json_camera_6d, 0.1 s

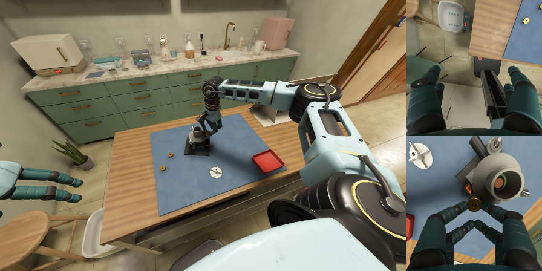R 37 -28 666, -1 68 73, -73 -50 46, 18, tips 19 -17 131, 19 17 131, -19 6 127, -19 -5 127. L -329 138 265, 0 69 73, 88 -34 33, 112, tips 19 66 131, 19 -66 131, -19 -66 131, -19 66 131. Base. Head -28 47. Camera 583, 0 -69 -73
{"right": {"position": [0.037, -0.028, 0.666], "rotation": [-0.684, 0.529, -0.502, -0.730, -0.503, 0.463], "gripper": 0.018, "thumb": [0.019, -0.017, 0.131], "index": [0.019, 0.017, 0.131], "middle": [-0.019, 0.006, 0.127], "ring": [-0.019, -0.005, 0.127]}, "left": {"position": [-0.329, 0.138, 0.265], "rotation": [-0.475, -0.639, 0.605, 0.880, -0.345, 0.327], "gripper": 0.112, "thumb": [0.019, 0.066, 0.131], "index": [0.019, -0.066, 0.131], "middle": [-0.019, -0.066, 0.131], "ring": [-0.019, 0.066, 0.131]}, "base": [0.000, 0.000, 0.000], "head": [-0.494, 0.812]}

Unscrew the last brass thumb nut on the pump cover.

{"right": {"position": [0.037, -0.027, 0.665], "rotation": [-0.697, 0.520, -0.494, -0.717, -0.512, 0.473], "gripper": 0.004, "thumb": [0.019, -0.013, 0.130], "index": [0.019, 0.012, 0.129], "middle": [-0.019, 0.004, 0.126], "ring": [-0.019, -0.004, 0.126]}, "left": {"position": [-0.329, 0.138, 0.265], "rotation": [-0.475, -0.639, 0.605, 0.880, -0.345, 0.326], "gripper": 0.112, "thumb": [0.019, 0.066, 0.131], "index": [0.019, -0.066, 0.131], "middle": [-0.019, -0.066, 0.131], "ring": [-0.019, 0.066, 0.131]}, "base": [0.000, 0.000, 0.000], "head": [-0.491, 0.812]}
